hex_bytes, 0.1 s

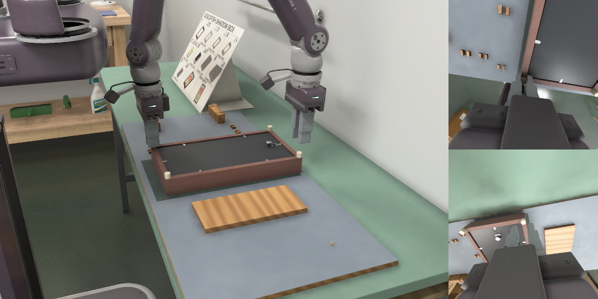R 179 413 929, 0 100 0, 33 0 -95, 22. L -177 453 984, 2 100 0, 33 0 -94, 12. Base. Camera 524, 0 44 90, 100 0 0

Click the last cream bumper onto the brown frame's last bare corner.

800800800800800800C417FB7FD7EE800800800EEB800800800
